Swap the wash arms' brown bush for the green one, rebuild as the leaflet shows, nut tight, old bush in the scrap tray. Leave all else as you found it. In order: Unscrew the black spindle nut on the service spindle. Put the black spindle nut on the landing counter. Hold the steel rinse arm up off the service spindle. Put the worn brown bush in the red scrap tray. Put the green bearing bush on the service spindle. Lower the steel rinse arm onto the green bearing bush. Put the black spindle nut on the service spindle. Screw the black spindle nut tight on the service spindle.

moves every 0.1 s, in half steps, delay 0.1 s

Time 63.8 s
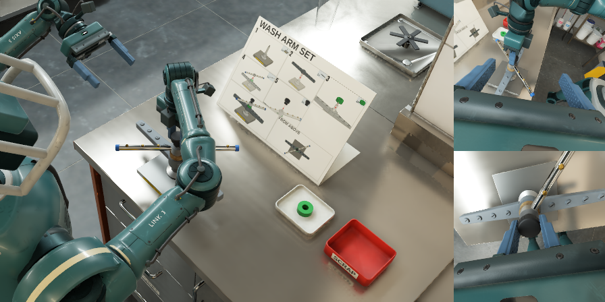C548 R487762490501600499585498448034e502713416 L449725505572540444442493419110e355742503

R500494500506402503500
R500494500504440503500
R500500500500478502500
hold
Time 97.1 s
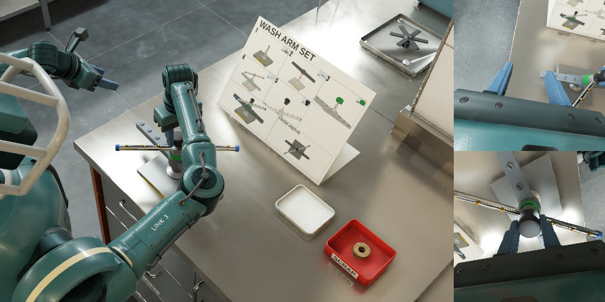C548 R487763490502600501408502462034e502716416 L441746523554570547566500425056e340733500

R498504498497610506500
R498504498497608506500
R498504498497608506500
R498504498499610506500e502506498
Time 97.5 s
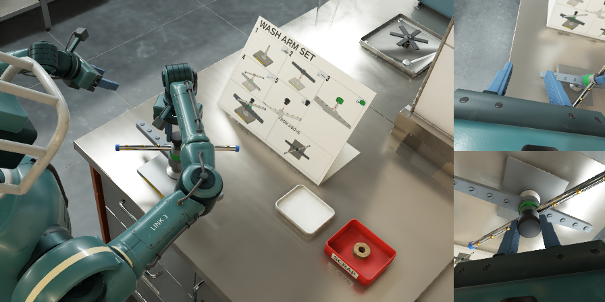C548 R487763490502600500405502532034e502717416 L441747523554570547566500425056e340733500

R498504498499610506500
R498504498499608504500
R498504498499608504500
R498504498500610502500e503508496
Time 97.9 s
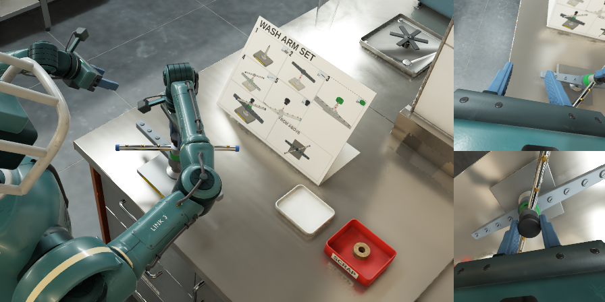C548 R487763490501600499468501595034e501718416 L441747523554570547566500425056e340733500

R498504498500610502500
R498504498500608502500
R498504498500610502500
R498504500498610502500e498506498
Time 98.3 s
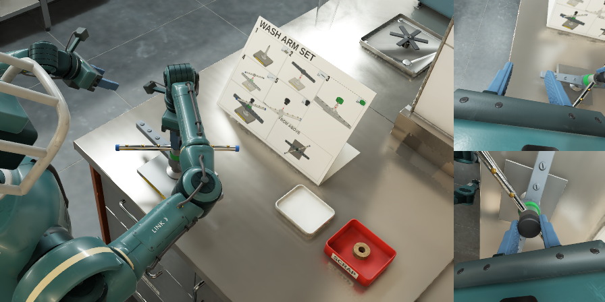C548 R487763490500600500548500588034e501720416 L441746523554570547566500425056e340733500

R498504500498602502500
R498504500498562502500 L500500500
R498504498498522502500
hold
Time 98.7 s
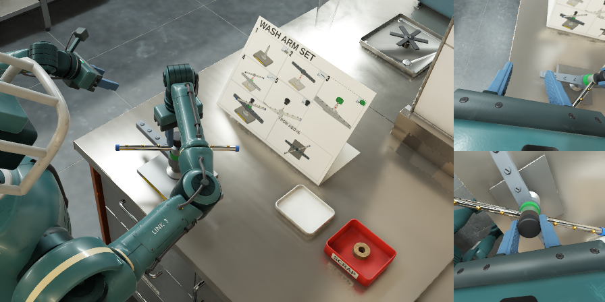C548 R487763490501600501588499548034e501721416 L441746523554570547566500425056e340733500

hold
R500500500500500500500
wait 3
R500500500500500500510
hold
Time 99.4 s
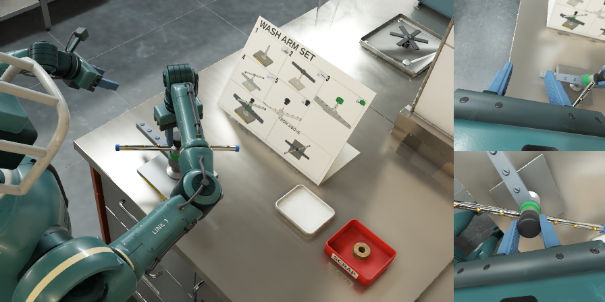C548 R487763490501600501589499546034e501721416 L441746523554570547566500425056e340733500

hold
hold
R500500500500496500500
R500502500500462502500
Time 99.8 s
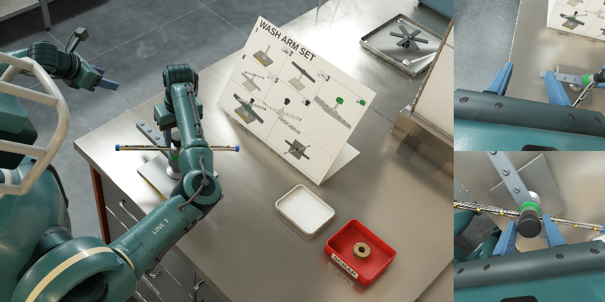C548 R487763490501600501589499546044e501721416 L441746523554570547566500425056e340733500

R498502500500420502500
R498502500500396500500
R500500500502390498500
R500500500502392500500e505490497
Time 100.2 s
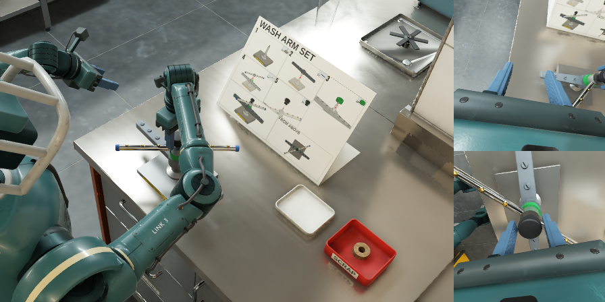C548 R486763490500600500546500589044e501720416 L441746523554570547566500425056e340733500

R502500498502392500500
R502500500502390498500
R500500500502390498500
R498500500502390500500e502490502
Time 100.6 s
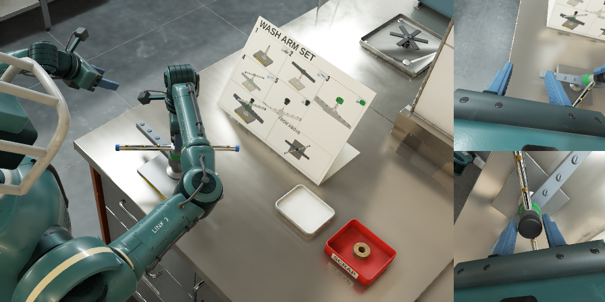C548 R487763490500600500476500597044e502719416 L441746523554570547566500425056e340733500

R500500500500390500500
R500500500502390498500
R500500500502390498500
R500500500502390498500e502490500
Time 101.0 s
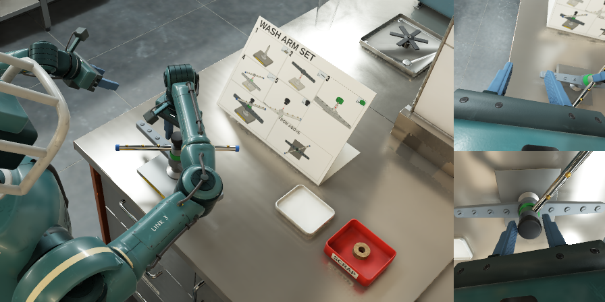C548 R487763490500600500407500538044e502717416 L441746523554570547566500425056e340733500

R500500500502390500500
R500500500502392500500
R500502500500392498500
R500500500502390498500
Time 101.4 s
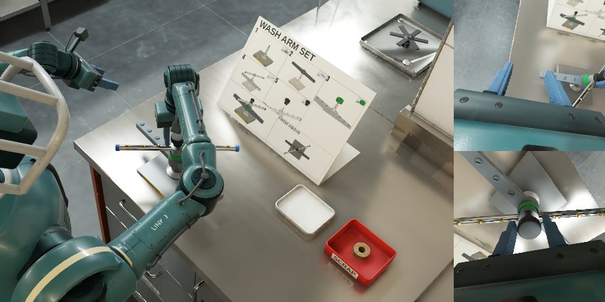C548 R487763490500600500409500458044e502716416 L441746523554570547566500425056e340733500

R500498500502390500500e502490500
R500500500502390500500
R500500500502390498500
R498500500502390498500
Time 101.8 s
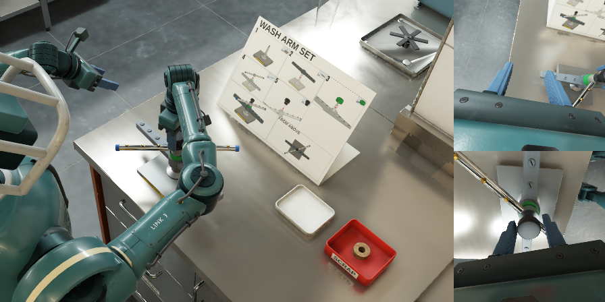C548 R487764490500600500471500404044e502715416 L441746523554570547566500425056e340733500

R500500500502390498500
R500500500502392500500e500494502
R500500500502394500500
R500500500502428500500
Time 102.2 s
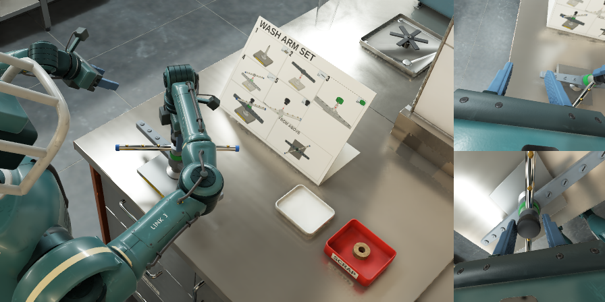C548 R487764490500600500541500409044e502715416 L441746523554570547566500425056e340733500

R500500500500470500500
hold
hold
R500500500500502500478
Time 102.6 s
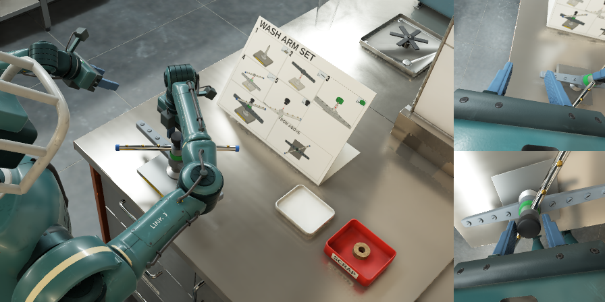C548 R487763490500600500569500427044e502714416 L441746523554570547566500425056e340733500

hold
hold
hold
R500500500500502500500
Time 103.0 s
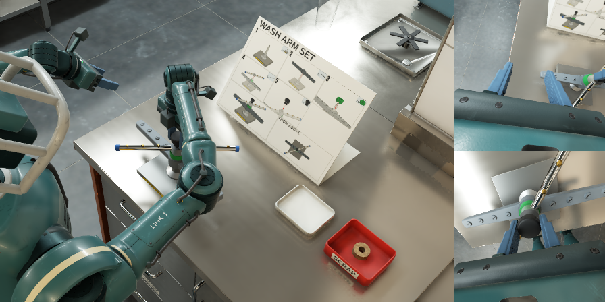C548 R486763490500600500568500427034e502714416 L441746523554570547566500425056e340733500

R500500500500538500500
R500500500498582500500e500500498
R500500500498604500500
R500500498498608500500
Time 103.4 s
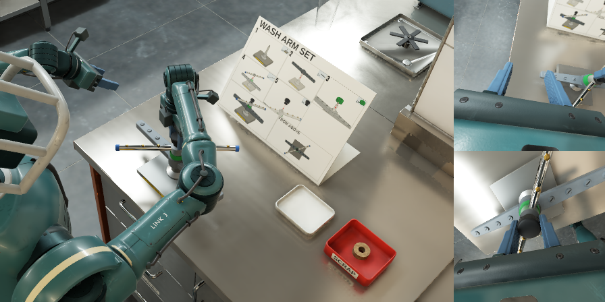C548 R486763490500600500534500406034e502715416 L441746523554570547566500425056e340733500

R500500498498610502500e502500498
R500500498496610501500
R500500498496610501500
R501500496495610503500
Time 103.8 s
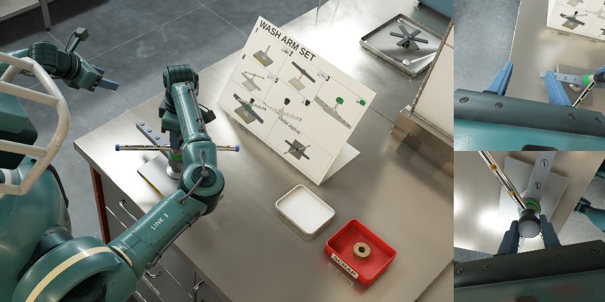C548 R486763490501600502454502411034e503715415 L441746523554570547566500425056e340733500

R501500496495610503500
R501500496495610503500e495502505
R499500496495610505500
R499500496495610507500
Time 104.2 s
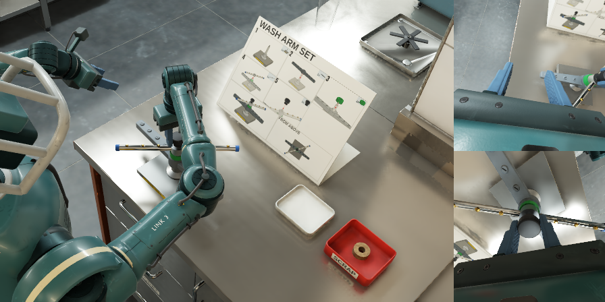C548 R487763491502600502403503474034e502716415 L441746523554570547566500425056e340733500

R499500496495612507500e496504501
R499500496497610506500
R499500496499610506500
R497500495499610506500e502506498
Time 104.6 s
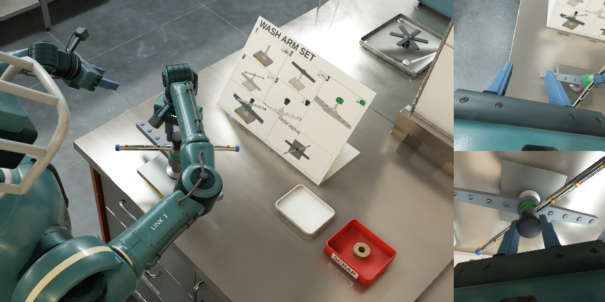C548 R487763490502600500416502554034e501718416 L441747523554570547566500425056e340733500

R496500497499610504500
R496500497499610504500
R496500497499610504500
R496500497499610504500e502506498
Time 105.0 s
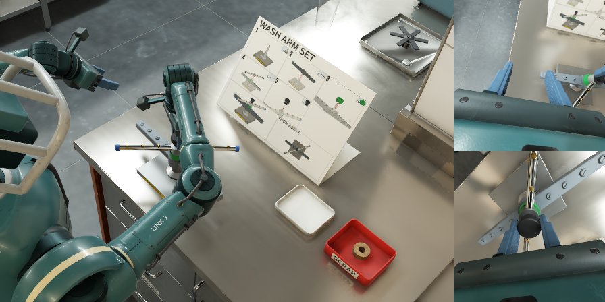C548 R487764490501600500473501596034e501718416 L441747523554570547566500425056e340733500

R496500497500610502500
R496500499500610502500
R496500499500610502500
R498500500498606502500e498504498
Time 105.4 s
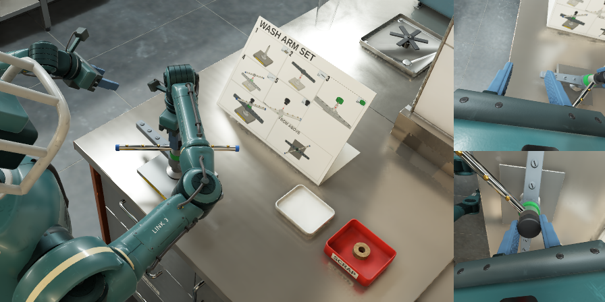C548 R487764490501600500553500584034e501720416 L441746523554570547566500425056e340733500

R498500500498572502500
R498500500500530502500
hold
hold
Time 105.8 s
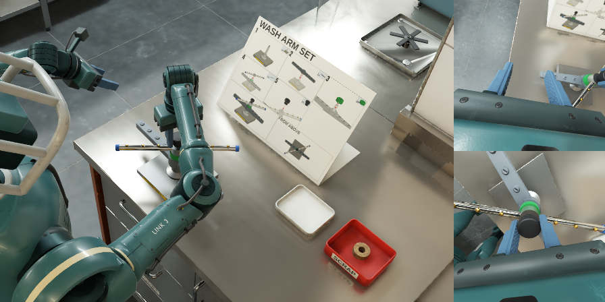C548 R487764490501600500589499545034e501721416 L441746523554570547566500425056e340733500

R498500500500498502510
hold
R498500500500500502500
hold
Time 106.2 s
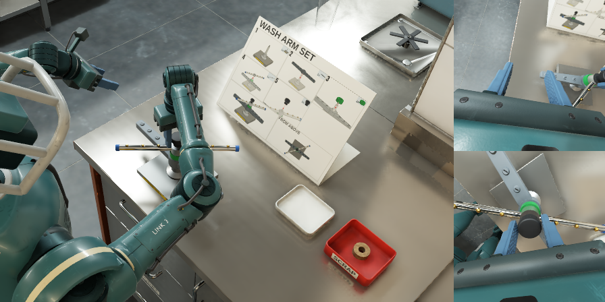C548 R487764490500600500589499546044e501721416 L441746523554570547566500425056e340733500

R502500500500498500500
R502500500500462500500
R500500500500418500500
R500500500502396500500
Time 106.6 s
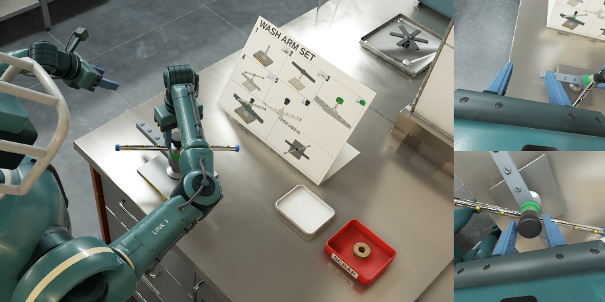C548 R487764490500600500578500563044e501721416 L441746523554570547566500425056e340733500

R500500500502392498500e504490499
R500500500502390498500
R500500500502390500500
R500500500502390500500
